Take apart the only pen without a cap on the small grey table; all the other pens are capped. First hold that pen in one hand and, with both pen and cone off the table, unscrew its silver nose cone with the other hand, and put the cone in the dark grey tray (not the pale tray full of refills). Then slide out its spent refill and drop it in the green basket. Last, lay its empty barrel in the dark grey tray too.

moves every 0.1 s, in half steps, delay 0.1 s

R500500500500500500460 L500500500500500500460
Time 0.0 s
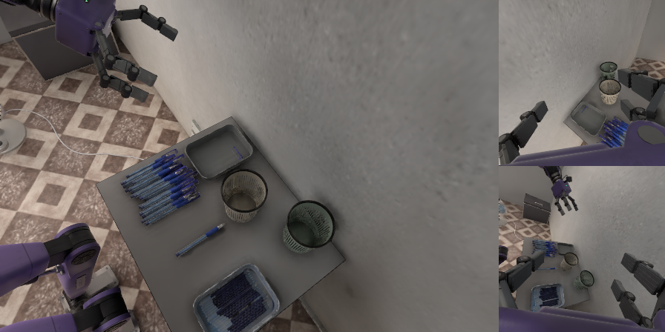C562 R500576244497537593593467516128e458621161 L466601356587546484481500402128e335553395

R503518506497502503460 L500500500500500500460
R509546517492502509460 L500500500500500500460
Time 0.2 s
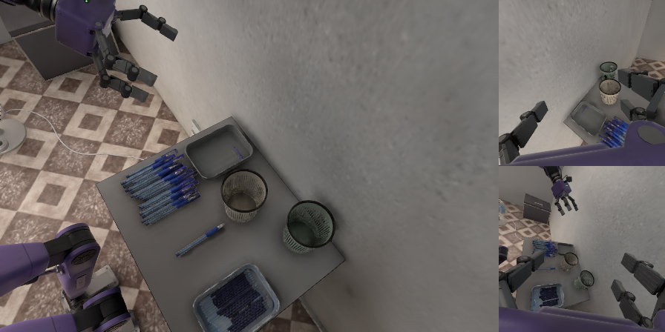C562 R500577244497537593593468516128e458621161 L466601356587546484481500402128e335553395

R513574530487504516500
R516596538483508520500
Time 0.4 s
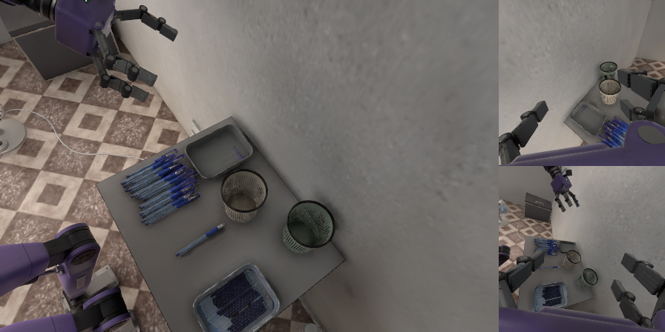C562 R501583246496541591595472517127e457622161 L465601356587546484482500402123e335553395

R513608544478510523460 L500500500500500500460
R510610544475510523460 L500500500500500500460
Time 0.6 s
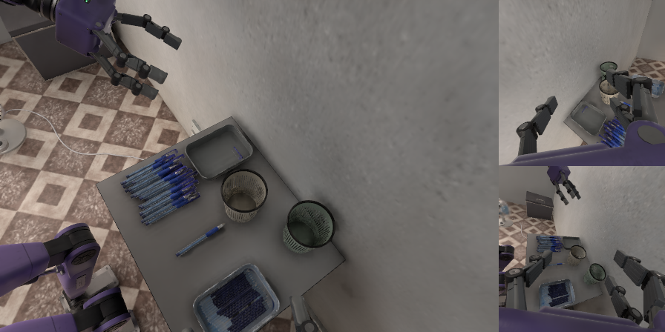C562 R503594251495546588597482515098e455623161 L466601356587546484482500402089e335553395

R506610545473512524460 L500500500500500500460
R503608548472514526468 L500500500500500500460
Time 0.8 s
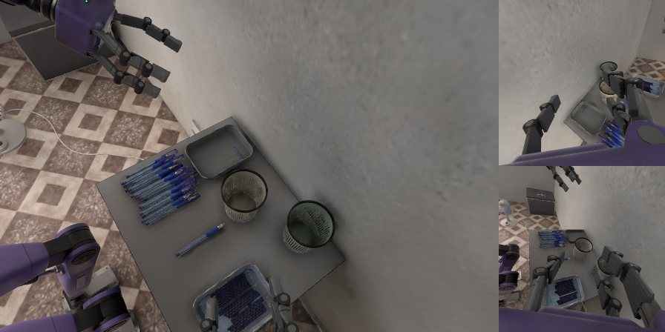C562 R504607256493554584599492513065e455622161 L465601356587546484482500402087e335553395

R498608551469516526500 L500500500500500500460
R489606554466518526500 L500500500500500500460
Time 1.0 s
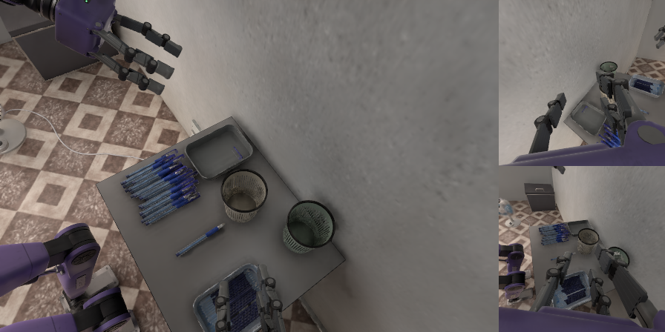C562 R504619262491562578600504508036e457620160 L465601356587546484482500402056e335553395

R479602555463522526500 L500500500500500500469
R472598557461524526500e574472525
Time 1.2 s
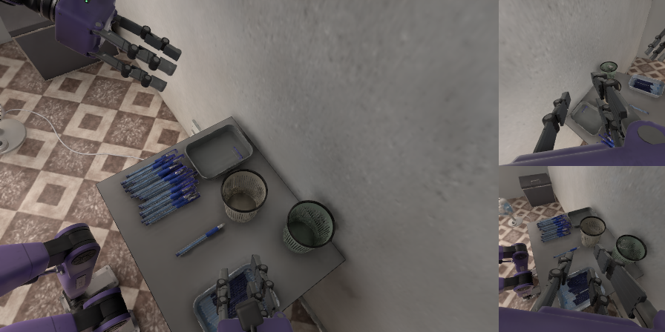C562 R503630268489570570599515501036e461617160 L465601356587546484482500402046e335553395

R461592560456528524500e588478542
R452588563454532522500e598488563
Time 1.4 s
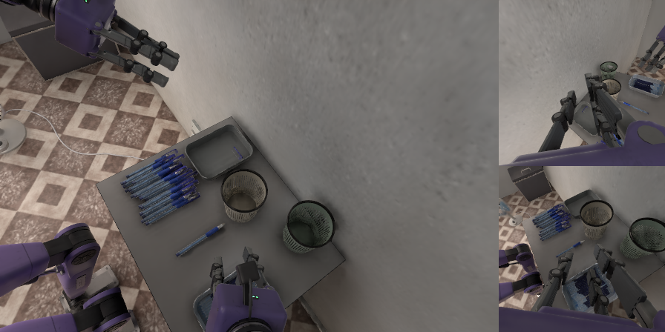C562 R499641274487579560596524489036e469614163 L465601356587546484482500402017e335553395

R445582558452538517500e597508590
R440574556451542513500e587540617
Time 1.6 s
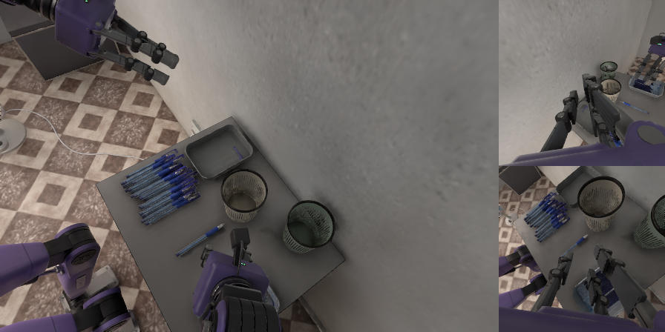C562 R493651281487588546592528472036e480613170 L466601356587546484482500402017e335553395

R441566551451546508500e568564637
R445558544451548502500e548570648
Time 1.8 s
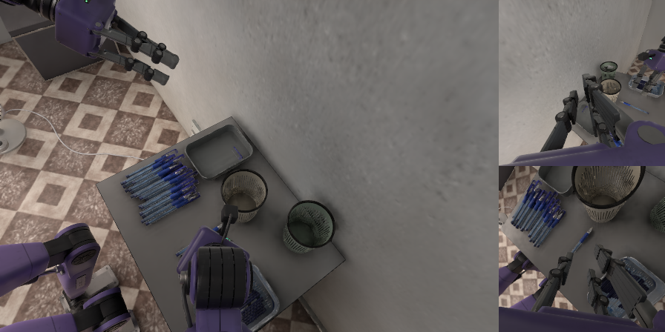C562 R487659287489595530584525452036e489617182 L466601356587546484482500402017e335553395

R454548533458548495500e539542631
R468540522465542490500e538512604
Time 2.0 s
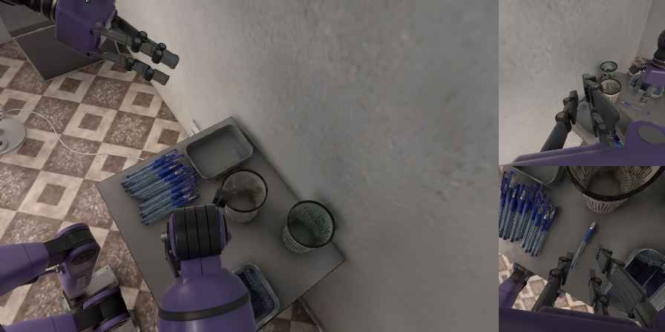C562 R481665292493599514574515434036e495625198 L466601356587546484482500402017e335553395

R482534510477530492500e530494569
R489530506490514496500e520488531
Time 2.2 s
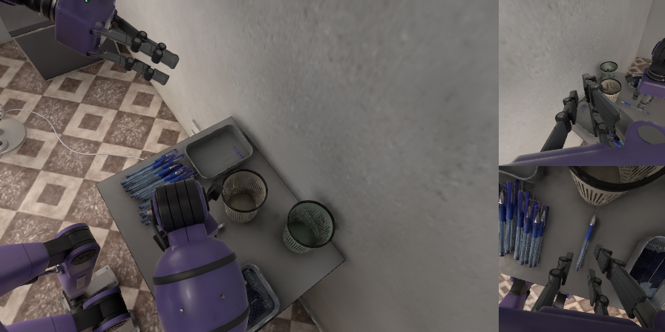C562 R478670294499600503564503423036e499627210 L465601356587546484482500402017e335553395

R496520501497504500500e510488510
R499508501e504492501
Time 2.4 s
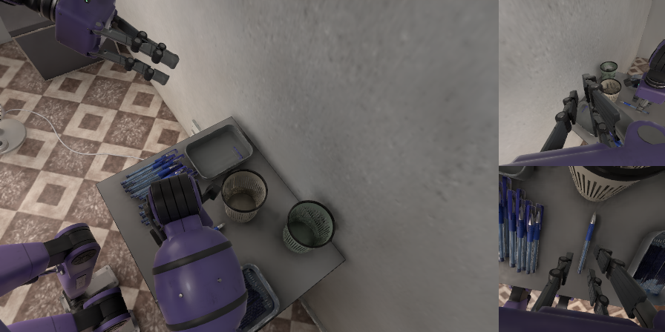C562 R477673294500600500561500421036e501626214 L465601356587546484482500402017e335553395

hold
R499500499500500500500
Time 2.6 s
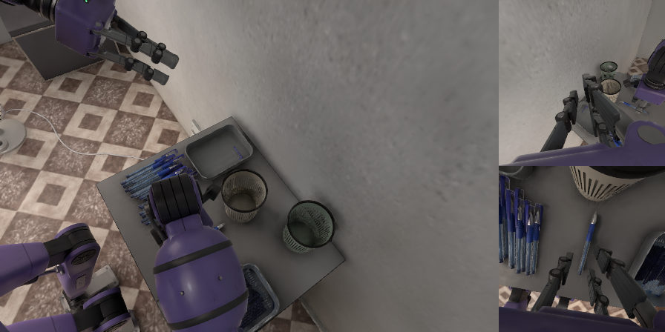C562 R477673294500600500561500421036e502625215 L465601356587546484482500402017e335553395

hold
R500500500500500500492
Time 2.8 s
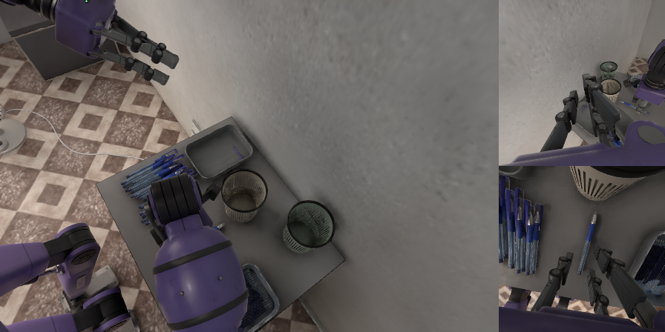C562 R477673294500600500561500420036e502625215 L465601356587546484482500402017e335553395

R500504500
R501508499
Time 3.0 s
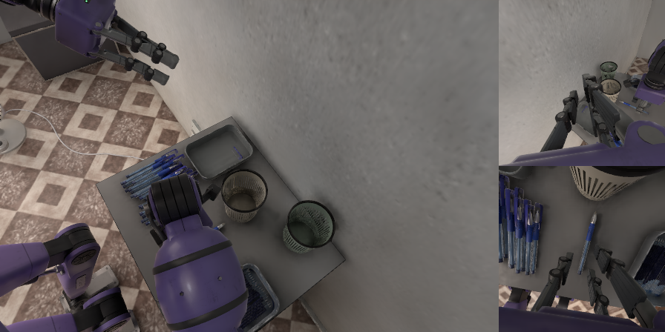C562 R477673294500600500561500420036e502625215 L465601356587546484482500402017e335553395

R501510496500502500500
R501510496
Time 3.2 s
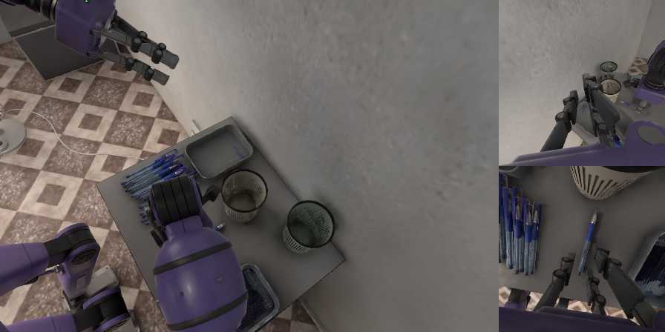C562 R477674294500600500560500420028e502625214 L465601356587546484482500402017e335553395

R500510497
R500512497
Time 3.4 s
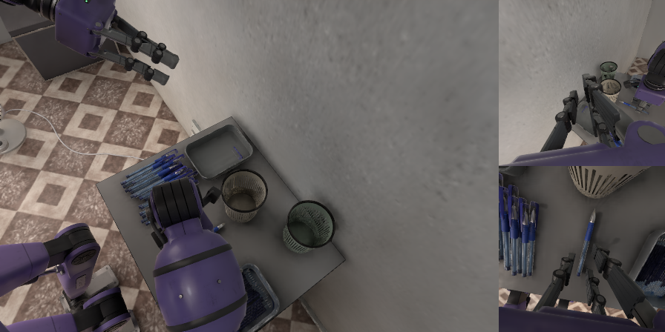C562 R477675293500600500560500420028e501625213 L465601356587546484482500402017e335553395

R500512497
R500510497
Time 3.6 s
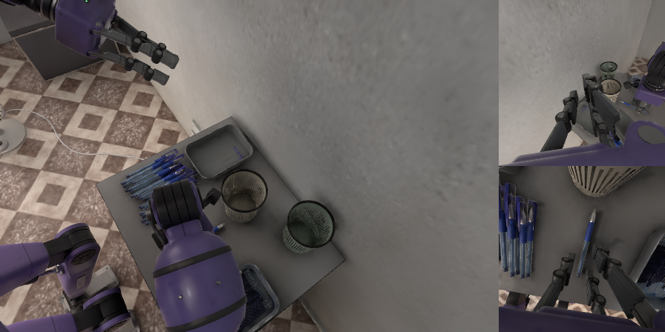C562 R477677293500600500560500420028e501625213 L465601356587546484482500402017e335553395

R501508499
R500510500
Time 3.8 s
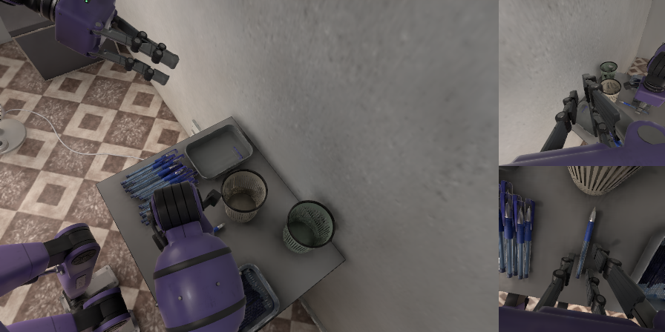C562 R477678293500600500560500420028e501626212 L465601356587546484482500402017e335553395

R500510500
R500510500
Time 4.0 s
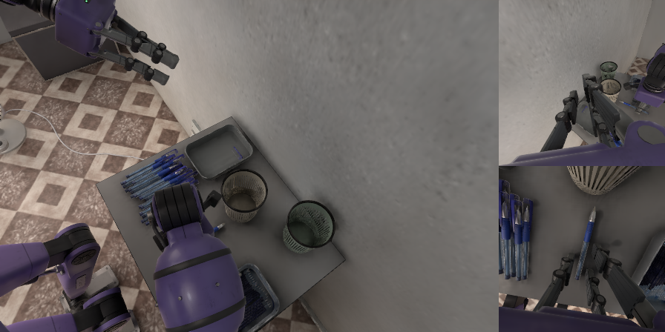C562 R477679293500600500560500420028e500626212 L465601356587546484482500402017e335553395

R500500500
hold
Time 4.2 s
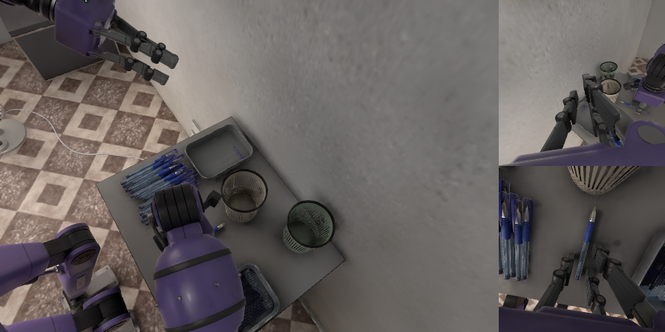C562 R477679293500600500560500420028e500626212 L465601356587546484482500402017e335553395

hold
hold
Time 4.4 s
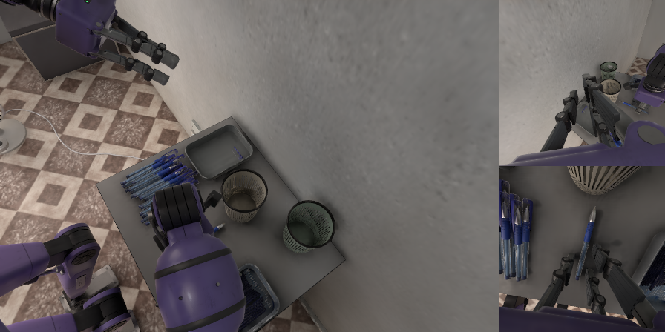C562 R477679293500600500560500420028e500626212 L465601356587546484482500402017e335553395

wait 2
R500500500500502500490
R500500500500502500490
R500500500500500500472
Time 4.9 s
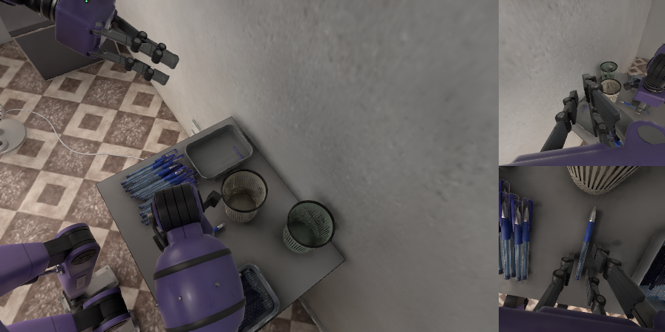C562 R477679293500600500559500420028e500626212 L465601356587546484482500402017e335553395

hold
hold
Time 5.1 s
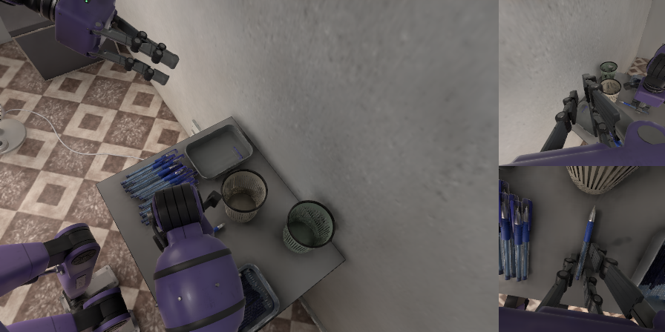C562 R477679293500600500559500419018e500626212 L465601356587546484482500402017e335553395

hold
hold
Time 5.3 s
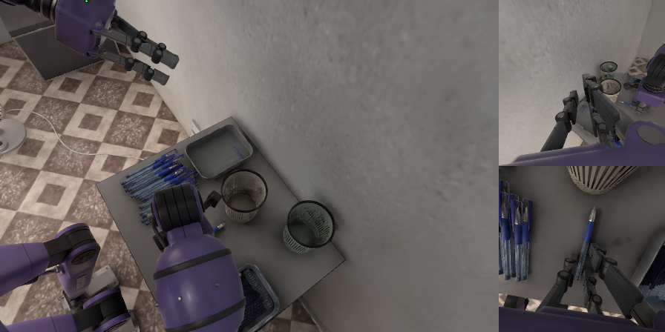C562 R477679293500600500559500420018e500626212 L465601356587546484482500402017e335553395

hold
hold
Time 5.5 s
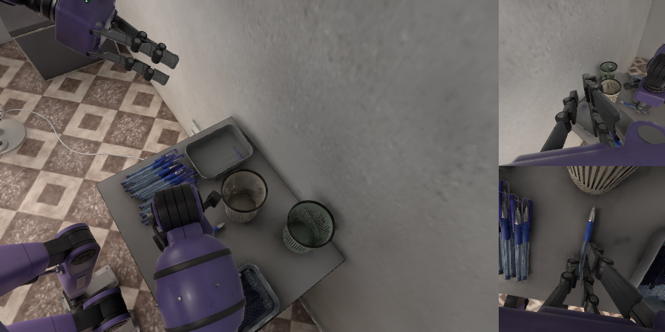C562 R477679293500600500559500420009e500626212 L465601356587546484482500402017e335553395

hold
R500496500 L499506501504504499500
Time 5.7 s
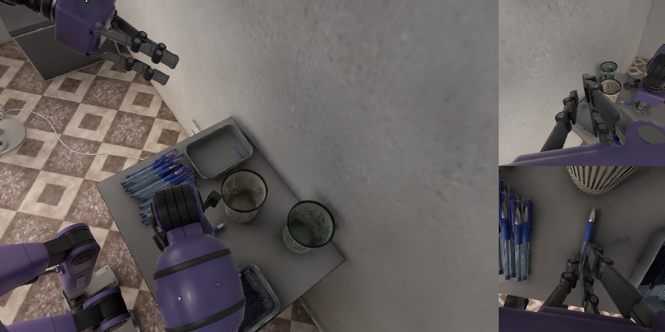C562 R477679293500600500559500420009e500626212 L465601356587546484482500402017e335553395

R500480500 L494524500514516491500
R499464501501496501500 L490544502525528486500
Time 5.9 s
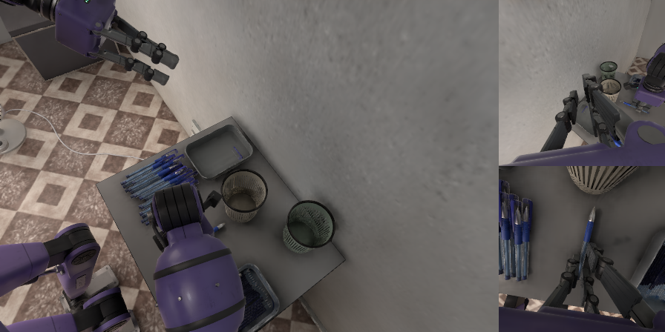C562 R477679293500600500559500420009e500626212 L465601356587546483481502402017e335553395

R499460501504488504500 L486556503535536481500
R500462500506480506500 L483562500539540477500
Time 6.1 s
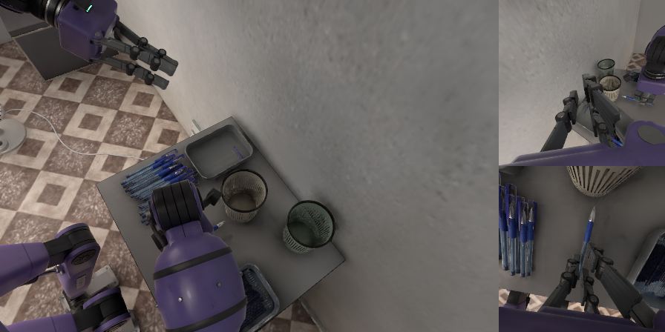C562 R477675293500600501560501420009e501625212 L464606356588543479471512405017e334554395

R499466501509472508500 L483564497545544477500
R499468504511466508500 L484566496551546477500
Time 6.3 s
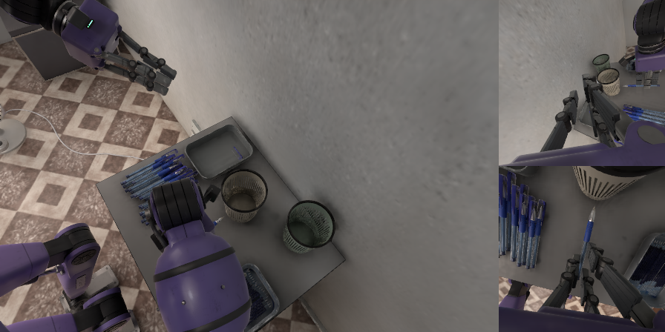C562 R477670293498600503566504425009e503622211 L463613356588539471459529413017e333558396

R500472506514460508500 L486566494554546474500
R500476508518458510500e503482483 L489560492558550473500e506552508
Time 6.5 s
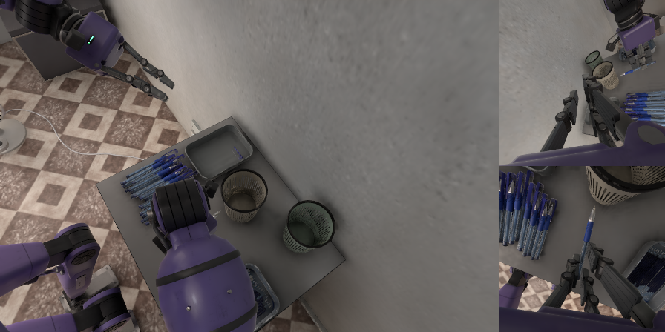C562 R477667293494600507575509434009e504619209 L461620356586537463449549429017e333563397

R500478511523456508500e502470463 L490550487561550473500e511546508
R504480513527456504500 L496538484561550475500
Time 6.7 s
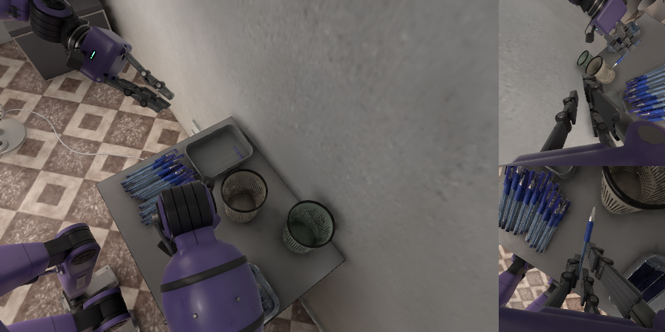C562 R477664294489599512584515448009e505617207 L460626355582536456444568452017e334569397

R506480517528456500500 L501522479559552477500e526524511
R507480521530456498500 L507510476558552478500e530522512
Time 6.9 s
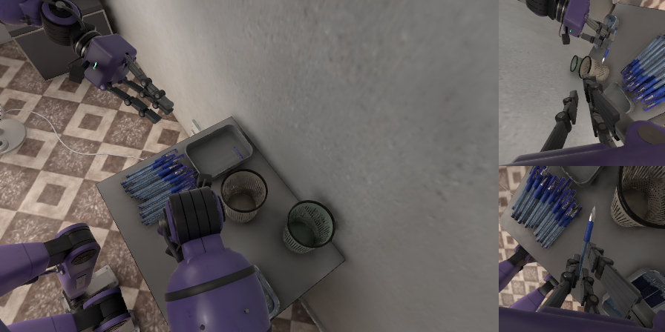C562 R477662296485597519591521465009e505612202 L459631353577539449446582480017e336573398

R510476527532456495500 L514498472556552480500e543510517
R514470534537456491500 L519484463554554480500e557506519
